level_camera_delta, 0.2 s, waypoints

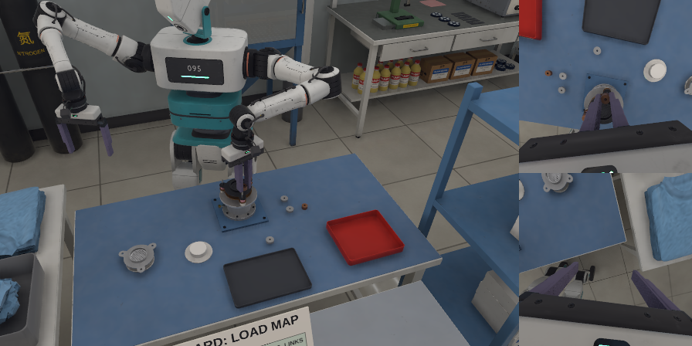R -577 842 1149, 0 100 0, -99 0 12, 128. L -53 900 1031, 0 100 0, -80 0 -60, 19. Base. Camera 1068, 0 63 77, 100 0 0

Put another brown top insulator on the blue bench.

R500500500 L538487499500500500481 B500500500
